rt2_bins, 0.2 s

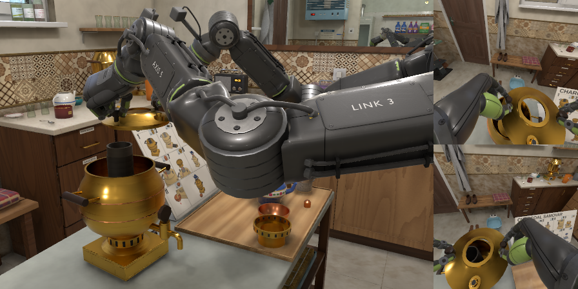R 661 -103 1124, 32 42 -85, 78 -63 -2, 4, tips 15 33 124, 16 60 125, 7 45 63, -10 43 56, -22 42 51. L 692 24 1121, 19 -60 -77, -95 -30 0, 4, tips 14 -34 124, 15 -61 125, 7 -45 63, -10 -43 56, -22 -42 51. Base. Camera 250 688 1279, 30 -91 -28, -95 -32 0

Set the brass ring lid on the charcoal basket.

0 141 149 122 128 127 126 255 128 128 128 128 128 128 128 128 128 128 128 128 128 128 128 142 150 121 128 128 127 255 128 128 128 128 128 128 128 128 128 128 128 128 128 128 128 128 128 128
